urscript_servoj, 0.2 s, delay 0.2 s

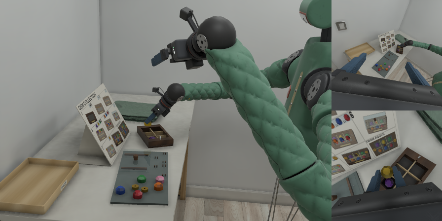R joints 45 55 -54 122 -150 85 69, 759 -302 118, 63 -15 -76, -23 -97 0, 33. L joints 20 69 26 120 -62 78 -16, 572 467 568, 50 -76 -41, -83 -56 2, 110. Torso joints 684. Base. Camera 477 1511 758, 10 -95 -30, -99 -12 3
servoj([0.7852, 0.9595, -0.9430, 2.1232, -2.6174, 1.4778, 1.1980]) # right
rq_move(178) # right
servoj([0.3457, 1.2017, 0.4480, 2.0874, -1.0786, 1.3557, -0.2763]) # left
rq_move(0) # left
set_torso([0.684])
set_base([0.000, 0.000, 0.0000])

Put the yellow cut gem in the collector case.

servoj([0.7404, 0.9834, -0.9329, 2.0977, -2.6561, 1.4844, 1.2690]) # right
rq_move(197) # right
servoj([0.3454, 1.2014, 0.4477, 2.0862, -1.0786, 1.3563, -0.2774]) # left
set_base([0.000, 0.000, 0.0001])
